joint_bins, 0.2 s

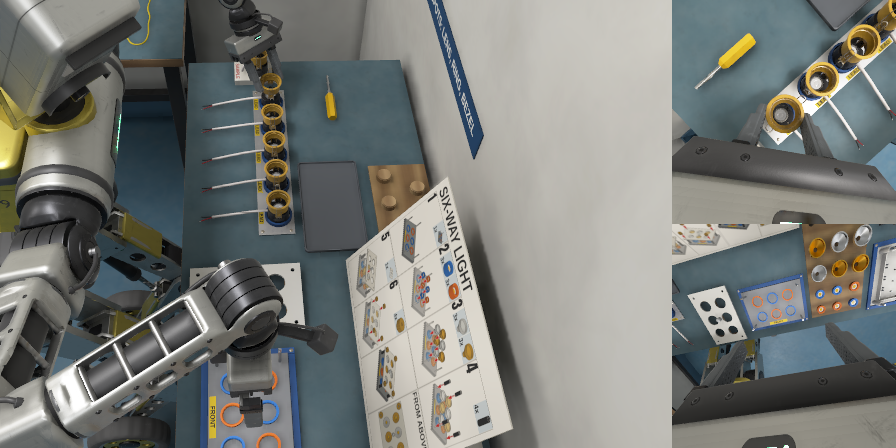R joints 14 111 9 114 -61 102 -153, 301 -390 311, 0 0 -100, 0 -100 0, 110. L joints 81 98 -96 118 98 -53 -41, 359 378 80, 31 -32 -90, -81 -58 -7, 47. Torso joints 335. Base. Camera 318 -680 1081, 12 55 -83, 99 -11 7

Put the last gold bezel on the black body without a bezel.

128 128 128 128 128 128 128 255 126 128 125 121 136 132 118 100 128 128 128 128
